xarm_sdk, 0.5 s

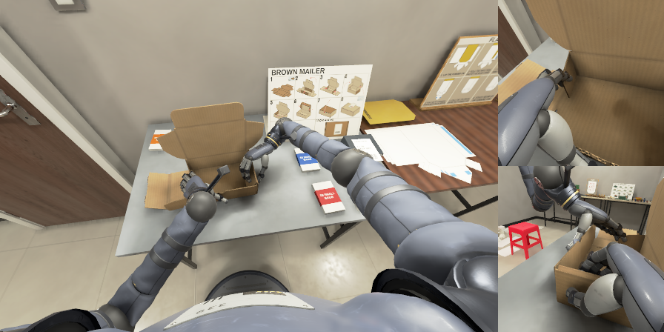R 481 -65 50, -64 18 -75, -12 94 33, 18, tips 22 34 123, 20 67 124, 4 67 124, -12 68 121, -28 70 109. L 467 98 39, 33 -28 -90, -69 -72 -3, 96, tips 15 37 106, 22 -130 108, 4 -130 108, -12 -131 104, -31 -125 83. Base. Head -6 54. Camera 122 -8 627, 59 -6 -81, -11 -99 0
right.set_servo_cartesian([480.9, -65.4, 50.1, 156.3, -35.3, -158.6])
right.set_gripper_position(158)
right.move_thumb(22.0, 34.2, 123.2)
right.move_index(20.5, 66.8, 124.0)
right.move_middle(4.0, 67.4, 124.0)
right.move_ring(-12.1, 67.6, 121.0)
right.move_little(-28.0, 69.6, 109.2)
left.set_servo_cartesian([466.6, 97.9, 38.7, -178.0, -25.5, -44.8])
left.set_gripper_position(850)
left.move_thumb(15.1, 36.6, 105.9)
left.move_index(21.7, -129.9, 107.6)
left.move_middle(4.1, -130.4, 108.1)
left.move_ring(-12.4, -130.6, 104.2)
left.move_little(-30.7, -125.1, 83.3)
base.move(0.0, 0.0, 0.0)
head.move(-6.1, 53.9)

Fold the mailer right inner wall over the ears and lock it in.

right.set_servo_cartesian([480.9, -65.7, 49.1, 156.3, -35.5, -158.6])
right.set_gripper_position(0)
right.move_thumb(20.2, 66.4, 107.5)
right.move_index(20.0, 49.8, 119.6)
right.move_middle(3.9, 59.2, 121.7)
right.move_ring(-12.1, 63.8, 120.1)
right.move_little(-28.0, 66.6, 109.2)
left.set_servo_cartesian([467.1, 98.2, 37.0, -178.8, -25.9, -44.2])
left.move_thumb(14.5, 36.6, 105.9)
left.move_index(1.3, -141.1, 92.7)
left.move_middle(16.3, -104.6, 114.1)
left.move_ring(-12.7, -131.3, 103.9)
left.move_little(-30.4, -125.2, 83.3)
base.move(-0.1, 0.0, 0.0)
head.move(-5.9, 53.9)
